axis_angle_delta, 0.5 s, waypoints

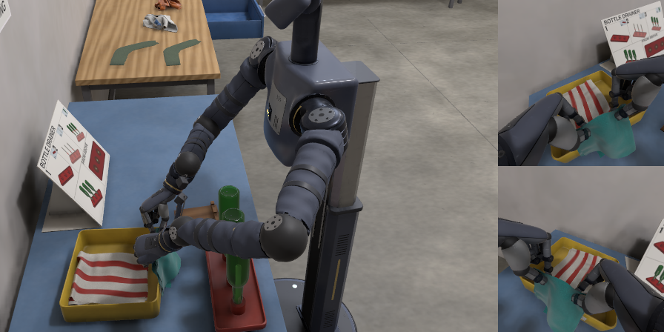R 488 81 148, 4 38 -92, 99 -11 -1, 0, tips 18 36 125, 17 51 125, 7 45 63, -10 43 56, -22 42 51. L 504 160 149, -11 -38 -92, -97 26 0, 0, tips 17 -35 124, 17 -49 125, 6 -45 63, -10 -43 56, -22 -42 51. Base. Camera 527 1180 1163, -22 -78 -58, -97 26 2

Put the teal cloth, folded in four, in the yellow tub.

right position: 13.0 -2.4 -6.6; rotation: -0.15 -0.99 0.01 8.9; gripper: 0.0; thumb: 0.0 2.8 -1.2; index: 0.4 -2.7 -1.4; middle: 0.0 0.0 0.0; ring: 0.0 0.0 0.0; little: 0.0 0.0 0.0
left position: 13.0 -2.4 -6.7; rotation: -0.18 -0.98 0.03 9.2; thumb: 0.1 -2.6 -1.1; index: 0.4 2.4 -1.3; middle: 0.0 0.1 0.1; ring: 0.0 0.0 0.0; little: 0.0 0.0 0.0
base: 0.0 0.0 0.0
